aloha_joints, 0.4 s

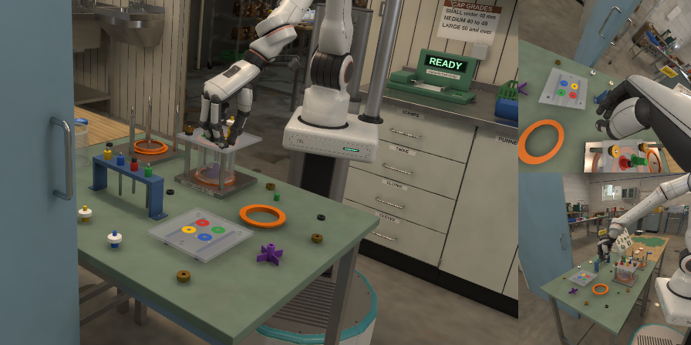R joints 18 3 124 -47 32 51, 546 -206 198, -4 1 -100, 69 -72 -4, 9, tips 21 51 177, 34 82 178, 9 82 178, -14 57 94, -30 55 85. Torso joints 540. Base. Camera 1745 91 611, -92 -16 -37, -21 97 11
[0.315, 0.056, 2.162, -0.818, 0.553, 0.886, 0.07, 0.021, 0.051, 0.177, 0.034, 0.082, 0.178, 0.009, 0.082, 0.178, -0.014, 0.057, 0.094, -0.030, 0.055, 0.085, 0.540, 0.000, 0.000, 0.000]

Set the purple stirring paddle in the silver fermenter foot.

[0.087, 0.247, 1.970, -1.026, 0.791, 1.261, 0.07, 0.021, 0.051, 0.177, 0.034, 0.082, 0.178, 0.009, 0.081, 0.178, -0.014, 0.057, 0.094, -0.030, 0.055, 0.084, 0.540, 0.000, 0.000, 0.000]
